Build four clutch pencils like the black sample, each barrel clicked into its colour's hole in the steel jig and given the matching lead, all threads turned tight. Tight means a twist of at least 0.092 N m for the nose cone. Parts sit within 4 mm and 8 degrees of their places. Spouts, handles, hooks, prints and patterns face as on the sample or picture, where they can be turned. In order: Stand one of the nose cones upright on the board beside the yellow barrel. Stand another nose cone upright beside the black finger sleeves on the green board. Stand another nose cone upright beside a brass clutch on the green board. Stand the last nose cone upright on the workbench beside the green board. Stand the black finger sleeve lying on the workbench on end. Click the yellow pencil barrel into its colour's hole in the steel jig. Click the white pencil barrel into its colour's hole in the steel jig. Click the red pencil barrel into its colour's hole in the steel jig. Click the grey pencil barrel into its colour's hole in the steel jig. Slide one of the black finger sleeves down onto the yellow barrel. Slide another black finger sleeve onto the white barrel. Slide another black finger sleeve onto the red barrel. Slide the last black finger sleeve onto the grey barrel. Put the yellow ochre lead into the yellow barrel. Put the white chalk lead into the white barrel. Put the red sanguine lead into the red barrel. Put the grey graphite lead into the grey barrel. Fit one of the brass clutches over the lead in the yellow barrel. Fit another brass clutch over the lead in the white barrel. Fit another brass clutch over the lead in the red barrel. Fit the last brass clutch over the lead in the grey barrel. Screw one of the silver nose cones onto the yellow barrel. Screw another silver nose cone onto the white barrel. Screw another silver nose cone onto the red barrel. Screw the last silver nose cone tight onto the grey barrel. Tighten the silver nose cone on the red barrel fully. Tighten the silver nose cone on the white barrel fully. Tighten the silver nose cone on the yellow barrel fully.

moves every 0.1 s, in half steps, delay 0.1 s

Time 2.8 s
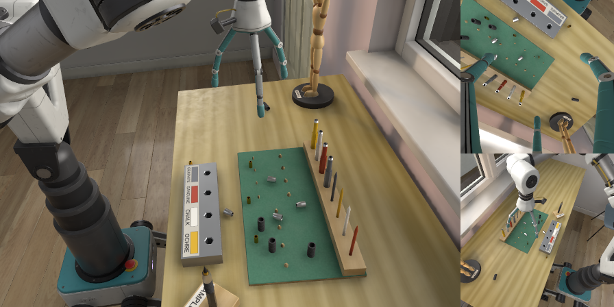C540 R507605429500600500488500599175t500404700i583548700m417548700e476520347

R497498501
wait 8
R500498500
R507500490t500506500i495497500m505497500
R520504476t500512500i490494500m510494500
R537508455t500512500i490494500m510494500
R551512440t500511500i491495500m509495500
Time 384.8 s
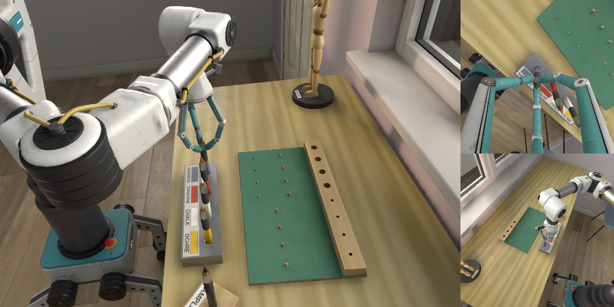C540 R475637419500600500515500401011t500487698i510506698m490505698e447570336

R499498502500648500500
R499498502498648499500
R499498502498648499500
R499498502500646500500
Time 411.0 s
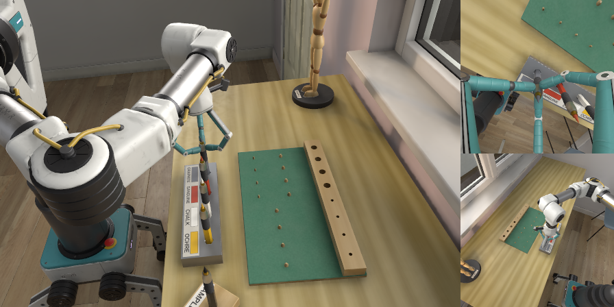C540 R475644419500600500507500400011t500490666i512504666m489509666e446578336

R497500501500514500500i480499490
R497498501500496500500
hold
Ri479499490m513486490
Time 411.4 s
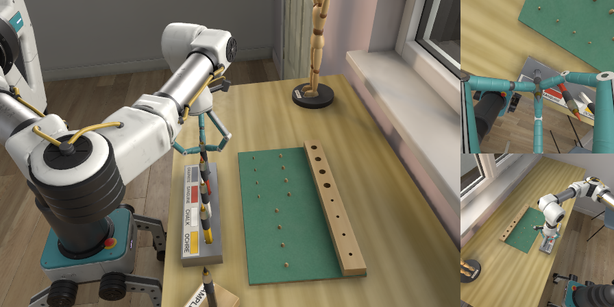C540 R475644419500600500505500400011t500490666i511505667m489508666e446577336

hold
hold
R497498501500516500500
R497498501500530500500
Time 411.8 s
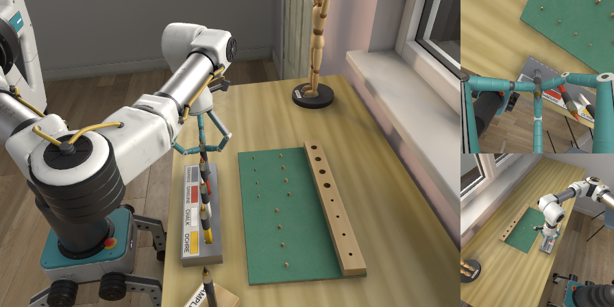C540 R475644419500600500505500400011t500490666i510506667m489508666e446577336

R497498501500530500500
hold
hold
hold
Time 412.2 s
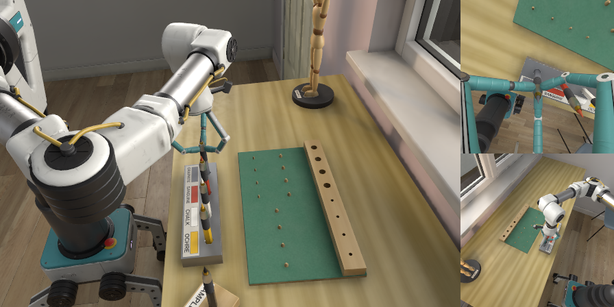C540 R475644419500600500492500400011t500490666i510506667m489508666e446577336

hold
R498496504501496498500t500507496i486496493m511489493
R498496504501490498500t500502499i495499498m504496498
Rt500499500i500500501m500500501
R497496501500500500500t500499500i501501500m499501500
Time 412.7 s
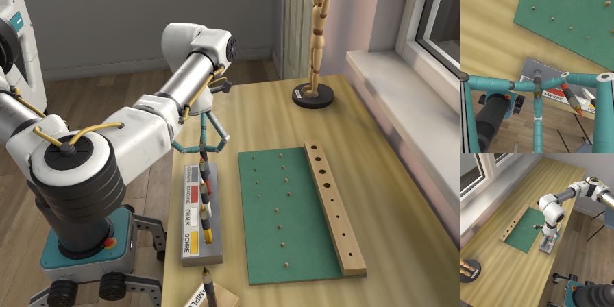C540 R475644419501600500495500400011t500489666i511506667m489508667e446577336

R497500501500530500500t500498500i501501500m498501500
R497502501500562500500t500498499i501502499m498501499
R497504501502588501500t500494500i505503500m495502500
R497506501502592501500t500493501i506504500
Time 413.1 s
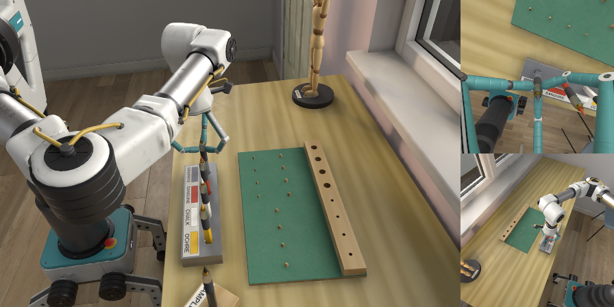C540 R475645419500600500476500403017t500487666i513507667m487509667e446578336

R497516501500570500500i504502500
R498524504t500499501i499500500m500499500
R498520504i498499500
R499510502500504500500
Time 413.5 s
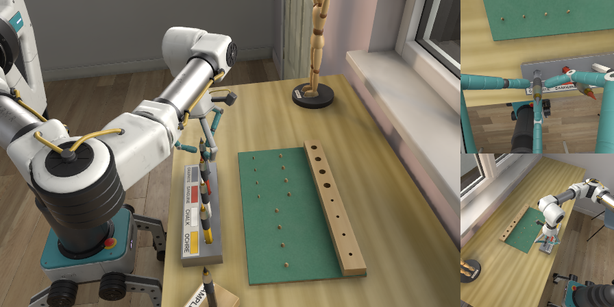C540 R474648420500600500443500418026t500481667i517510667m483510667e445580336

hold
R497500501t500503500i498499500m502499500
Rt500505500i496497500m504498500
Rt500505500
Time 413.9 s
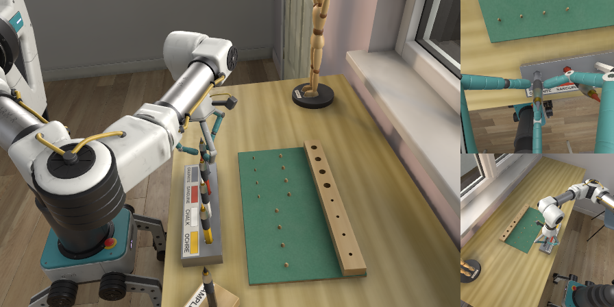C540 R475649419500600500442500418022t500483667i515509667m485509667e445581336

Rt500505500i496497500m504497500
Rt500505500i496498500m504497500
Rt500500501i500501500
Rt500502498i497499498m502499499
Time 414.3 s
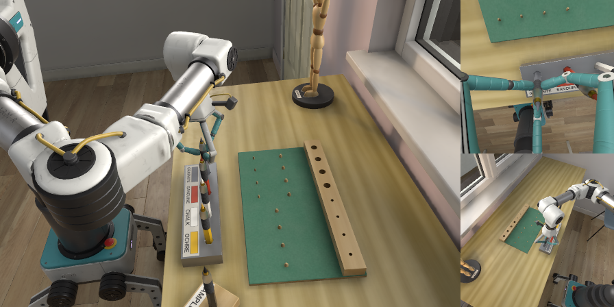C540 R475649419500600500442500418013t500487668i512507668m489506668e445581336

Rt500507495i492495494m507496495
Rt500510493i489493493m510494493
Rt500509495
Ri490494495m509495495
Rt500508496
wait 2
R496496503500486500500
R496498503500472500500
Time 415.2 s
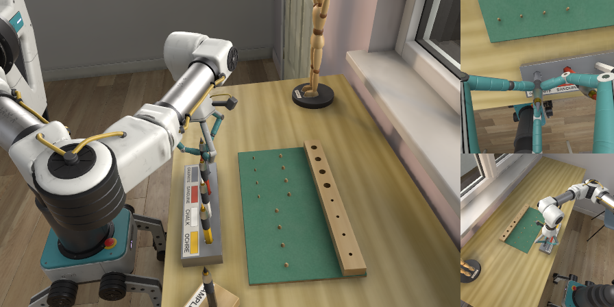C540 R475649419500600500442500418011t500489666i511506667m489506666e445581336

R497498501500462500500
R499498502500458500500
R499500502501456498500i490492494m511495493
R499500502501458498500i491492495m511496494
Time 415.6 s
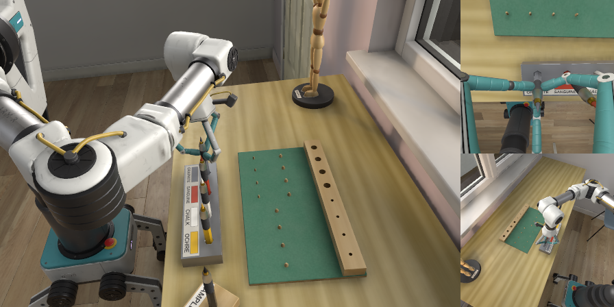C540 R475649419499600500461500408011t500489666i510508667m488505667e445580336

R497500501501470498500i492491495m511497494
hold
Ri491490494m513498494
Rt500509495i489489493m514497493
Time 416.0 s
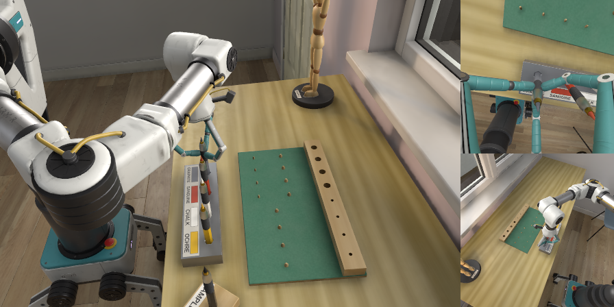C540 R475649420500600501476501403011t500489666i510507667m488504666e445580336

Rt500510494i488489492m516496492
Rt500511493i487488491m516496491
R499500502500494500500
R499500502500486500500t500511494
R499500502500482500500
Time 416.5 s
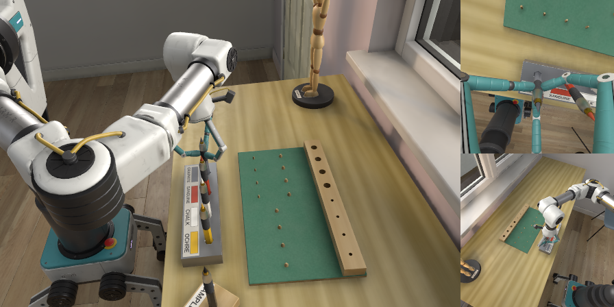C540 R475649419500600500479500402011t500490666i510507666m488505666e445580336

Rm517497491
hold
hold
R496498503500498500500
